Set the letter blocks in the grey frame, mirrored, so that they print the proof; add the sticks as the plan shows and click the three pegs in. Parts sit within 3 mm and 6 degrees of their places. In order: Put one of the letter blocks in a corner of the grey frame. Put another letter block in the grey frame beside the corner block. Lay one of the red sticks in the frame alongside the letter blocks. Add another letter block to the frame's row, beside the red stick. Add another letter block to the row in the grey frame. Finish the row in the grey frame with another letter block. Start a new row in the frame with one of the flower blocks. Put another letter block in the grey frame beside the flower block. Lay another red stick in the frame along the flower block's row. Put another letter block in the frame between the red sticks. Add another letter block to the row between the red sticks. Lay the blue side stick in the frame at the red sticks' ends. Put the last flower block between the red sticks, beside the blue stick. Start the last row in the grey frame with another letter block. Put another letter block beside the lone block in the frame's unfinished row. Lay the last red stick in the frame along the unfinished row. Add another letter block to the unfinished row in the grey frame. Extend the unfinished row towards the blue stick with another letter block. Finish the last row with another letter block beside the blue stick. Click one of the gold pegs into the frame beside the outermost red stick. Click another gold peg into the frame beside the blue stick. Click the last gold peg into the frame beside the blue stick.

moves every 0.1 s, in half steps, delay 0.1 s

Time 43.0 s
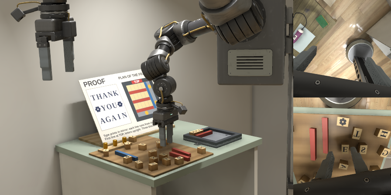C512 R510639685500600500438500421038e515546737 L447545534500600499526501596110e502461506

R451510411500546500500e443500408
R463518429498536500500e467514429
R476518453498526502500
R489510478
hold
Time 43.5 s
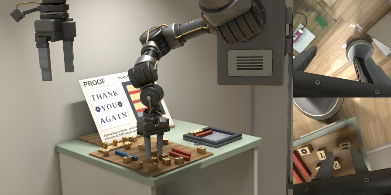C512 R500642666500600500416500446038e507548721 L447545534500600499526501596110e502461506

R500500502500500500500
hold
hold
R498518498
R497536496
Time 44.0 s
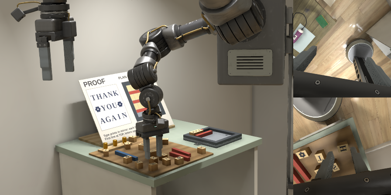C512 R500643666500600500416500446038e507548721 L447545534500600499526501596110e502461506

R498540498
R500528500
R500516502
R500508500
hold
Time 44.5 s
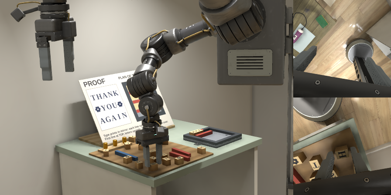C512 R500650666500600500416500446038e508553720 L447545534500600499526501596110e502461506

hold
R500500500500500500462
hold
hold
hold
hold
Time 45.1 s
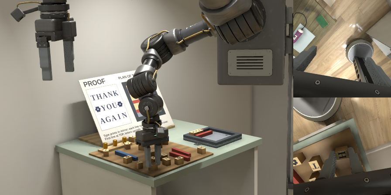C512 R500650666500600500416500446027e508553720 L447545534500600499526501596110e502461506

hold
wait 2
R500468500
R504438502500498500500
R512432520500490500500
R525450543500480500500
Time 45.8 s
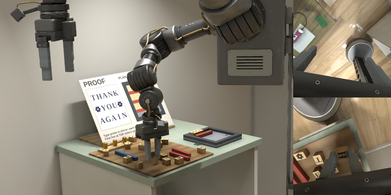C512 R501641667500600500417500444027e507547722 L447545534500600499526501596110e502461506

R539474572500466500500
R551492591500456500500e543478586
R559500606500448500500e560480598
R566500617502444500500
R566500617502444500500
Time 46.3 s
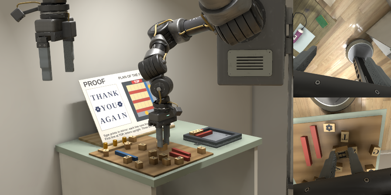C512 R513638690499600500445500417027e519541745 L447545534500600499526501596110e502461506

R566500617500444498500
R565500619500442498500
R567500620500442500500e627470593
R567500620502442500500
R565498619502440500500
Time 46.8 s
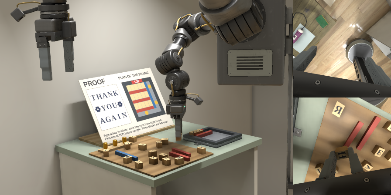C512 R529638720500600500491500400027e548535769 L447545534500600499526501596110e502461506

R565500619500440500500
R566500617500442500500
R567500620502442500500
R566500617502442500500
R562506611502444500500
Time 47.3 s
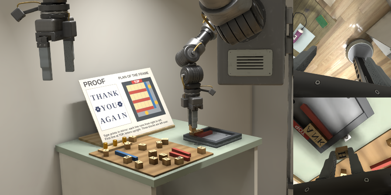C512 R546638750500600500540500409027e584529779 L447545534500600499526501596110e502461506

R555512602500448500500
R546518583500458500500
R535520561500470500500
R518514535502482500500
hold
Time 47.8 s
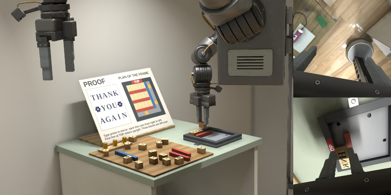C512 R556642769500600500567500426027e598527779 L447545534500600499526501596110e502461506

hold
hold
hold
R500502500
R502504500
R502508500
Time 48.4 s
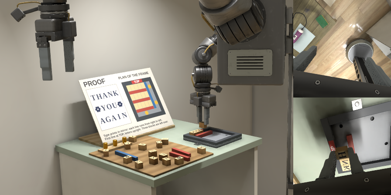C512 R556642769500600500568500427027e597527779 L447545534500600499526501596110e502461506

R500510500
R498512500
R500512500
R500512498
R500512498
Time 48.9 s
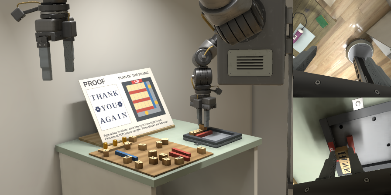C512 R556645769500600500568500427027e596528779 L447545534500600499526501596110e502461506

R500512500
R502512500
R500512500
R500510500
R500508500
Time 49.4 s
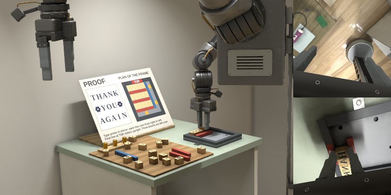C512 R556648769500600500568500427027e594529779 L447545534500600499526501596110e502461506

R498506500
hold
R496500499
hold
hold
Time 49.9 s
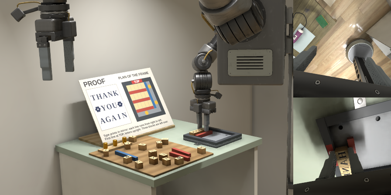C512 R556649769500600500568500427027e593530779 L447545534500600499526501596110e502461506

hold
R500500500500500500510
R500500500500500500504
hold
hold
R500494500
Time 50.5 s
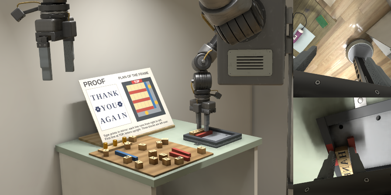C512 R556649769500600500568500427031e593530779 L447545534500600499526501596110e502461506

R500478500
R499460496
R491452477
R478454453500502500507
R465472427500504500500
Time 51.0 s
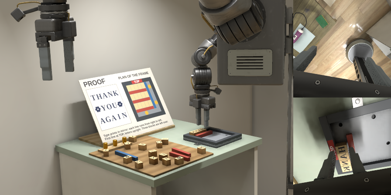C512 R554641766500600500568500427031e596527779 L447545534500600499526501596110e502461506

R453490407498506500500
R447500392
R444500386498506500500e388524490
R445500382500506500500
R445500382500506500500
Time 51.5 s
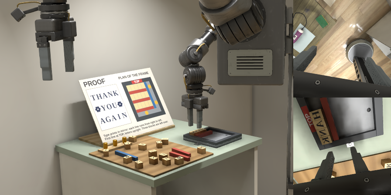C512 R542639741500600500564500423038e573532777 L447545534500600499526501596110e502461506

R445500380500506500500
R445500382
R445500382498506500500e360526430
R442500384498506500500
R444500384500506498500
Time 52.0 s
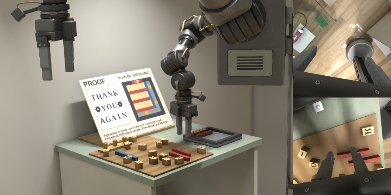C512 R528639711500600500561500420038e538540762 L447545534500600499526501596110e502461506

R446500384500506498500
R450504389500506500500
R452510399
R462516420500502500500
R471520442500502500500
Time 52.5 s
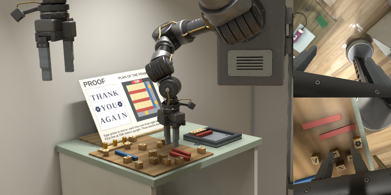C512 R515640684500600500557500418038e515546738 L447545534500600499526501596110e502461506

R486514470
hold
hold
hold
hold
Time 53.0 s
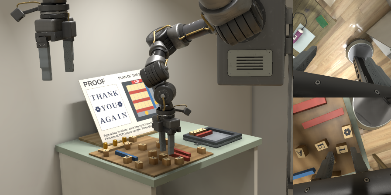C512 R513642678500600500556500417038e513548734 L447545534500600499526501596110e502461506

hold
R498518498500502500500e500506498
R496534498
R498538500500502500500
R500530502
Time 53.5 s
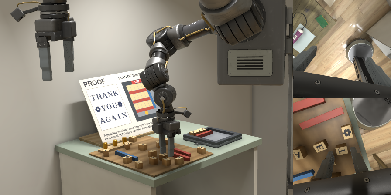C512 R512647678500600500556500417038e514551733 L447545534500600499526501596110e502461506

R500518502
R500510500
hold
hold
hold
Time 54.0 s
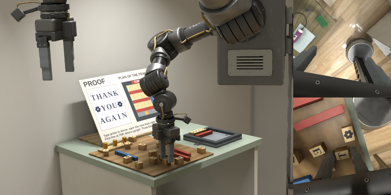C512 R512650678500600500556500417038e515553733 L447545534500600499526501596110e502461506

R500498500500500500462
hold
R500500500
hold
hold
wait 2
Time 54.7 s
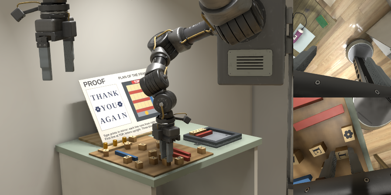C512 R512650678500600500555500417027e515552733 L447545534500600499526501596110e502461506

hold
R500468500
R502438502
R510432519
R521450539500498500500
R534472565500496500500
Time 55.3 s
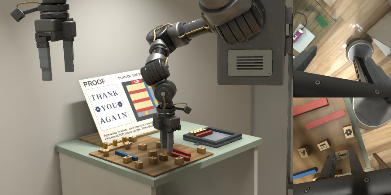C512 R514639682500600500556500417027e515545737 L447545534500600499526501596110e502461506

R544490584500496500500
R552500599500496500500e581484593
R555502606500496500500e596482597
R557500608500494500500e611480595
R557500608500494500500e622478588
